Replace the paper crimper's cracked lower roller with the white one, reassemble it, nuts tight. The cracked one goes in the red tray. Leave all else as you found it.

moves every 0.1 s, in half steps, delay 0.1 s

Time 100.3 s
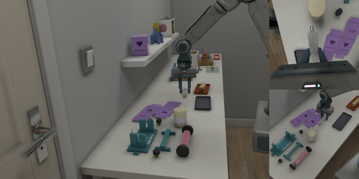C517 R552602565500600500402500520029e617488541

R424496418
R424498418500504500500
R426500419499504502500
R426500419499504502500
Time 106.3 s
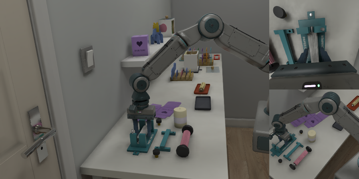C517 R498626507500600500404500528044e571520523

R500468500
R500450500500500500504
R510438497
R522438493
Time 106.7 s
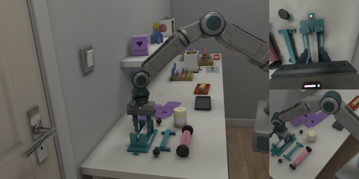C517 R498620507500600500404500528048e573517523

R542452484
R560472475
R580492468
R593504462
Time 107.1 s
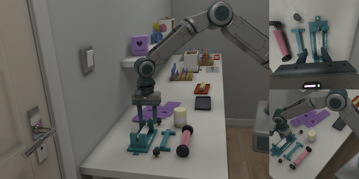C517 R506610504500600500404500528048e581508522

R599512458
R599512458
R590512463
R578508469500502500500
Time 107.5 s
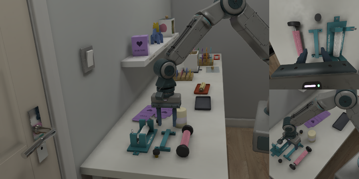C517 R525612496500600500404500529048e591498518

R558506477
R538504484
R520502492
R507502498
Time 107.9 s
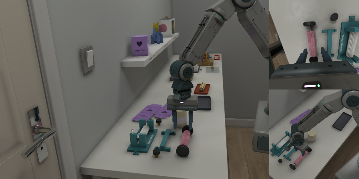C517 R538613490500600500404499529048e597494515

hold
hold
R500508500
R503520499
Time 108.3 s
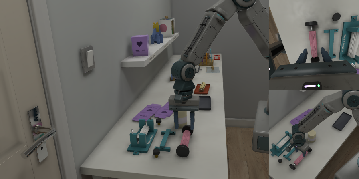C517 R539614490500600500404500529048e598493515

R504536500
R504546500
R503548499
R503544499
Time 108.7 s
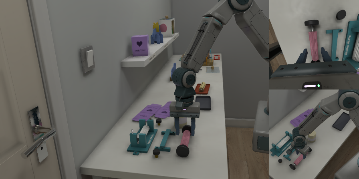C517 R540621490500600500404500529048e594496515

R500532500
R500520500
hold
hold
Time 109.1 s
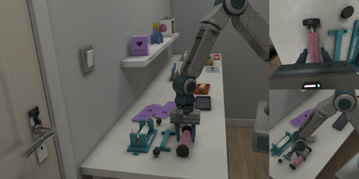C517 R540627490500600500404500529048e590499514

R499500502
R499500502500500500460
R500500500500500500460
R502500501500500500465
hold
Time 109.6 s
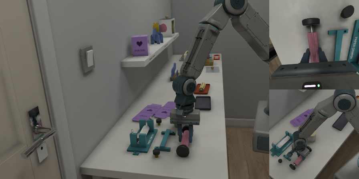C517 R540627490500600500404500529029e589499514

R500500500
R500500500
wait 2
R500492500
R500482500
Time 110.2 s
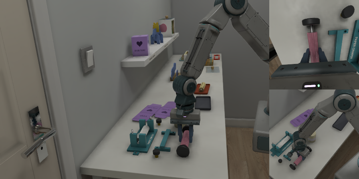C517 R540627490500600500404500529029e589499514

R495464502
R487450506
R469438514
R450436520
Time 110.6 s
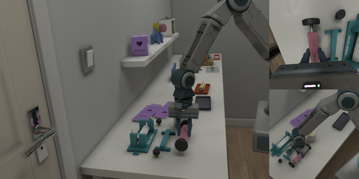C517 R538620491500600500404500529029e593497515

R430438527
R417444533
R410452537
R407460538
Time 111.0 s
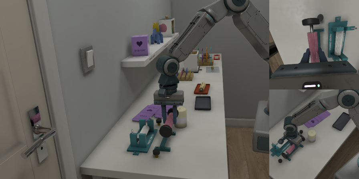C517 R523607497500600500404500529029e593497519

R407474538
R410490537
R424512532
R442526523
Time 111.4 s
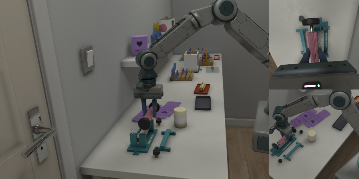C517 R504604504500600500404500529029e583505522

R465534513
R483534504
R496526500
R500512500
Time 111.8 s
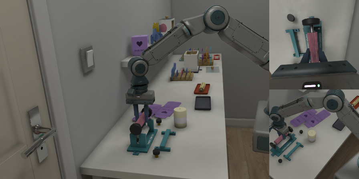C517 R498611507500600500404500529029e576513523

R502504501
hold
hold
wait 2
R502502501
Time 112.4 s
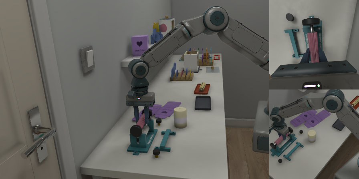C517 R498612507500600500404500529029e576514523

R502506501500498500500
R502508501
R500510500
R500510500
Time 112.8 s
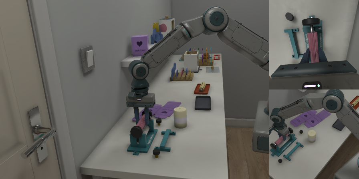C517 R498613507500600500404500529029e575514523

R500510500
R500510500
R502510501
R502510501
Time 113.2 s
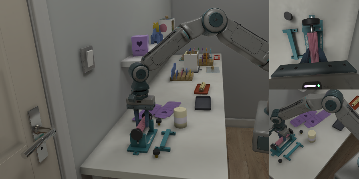C517 R498616507500600500404500529029e574515523

R500510500
R500510500
R500510500
R502512501
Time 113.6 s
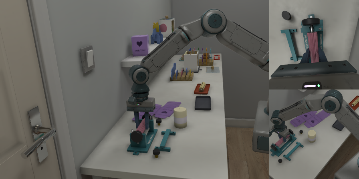C517 R498618507500600500404500529029e574516523

R503510499
R503512499
R500500500500500500500
hold
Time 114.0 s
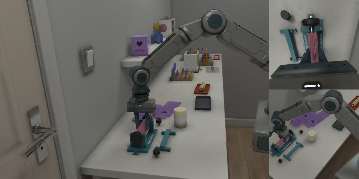C517 R498619507499600500404499529029e573517523

hold
hold
hold
hold
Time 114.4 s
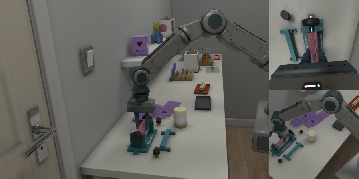C517 R498619507499600500404499529029e573517523

R502500501500500500519
hold
hold
hold
hold
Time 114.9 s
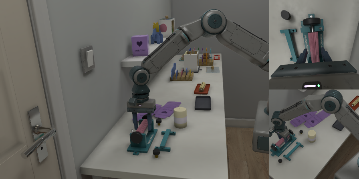C517 R498619507500600500404499529048e574517523

R501494498
R501484498
R500468500
R502452501
